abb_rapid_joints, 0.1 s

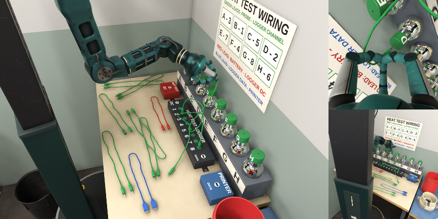R joints -1 2 98 -69 -66 -64, 548 -133 245, 71 -32 -63, 9 92 -37, 0, tips 0 -10 139, 4 2 136, -9 5 139. Torso joints 837. Base. Camera -55 -745 797, 39 65 -65, 86 -51 1
MoveAbsJ [-1.2,2.2,98.3,-69.1,-65.6,-64.0], vmax, fine, tool0;
g_MoveTo 0.1;
Set_thumb [0.0,-9.8,138.5];
Set_index [4.2,2.4,135.6];
Set_middle [-9.0,5.2,138.6];
Set_torso [836.5];
Set_base [0.0,0.0,0.0];

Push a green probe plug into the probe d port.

MoveAbsJ [-1.1,2.0,98.6,-68.8,-65.7,-64.4], vmax, fine, tool0;
g_MoveTo 7.8;
Set_thumb [0.0,8.2,123.4];
Set_index [-12.8,-7.6,118.4];
Set_middle [12.0,-6.8,117.5];
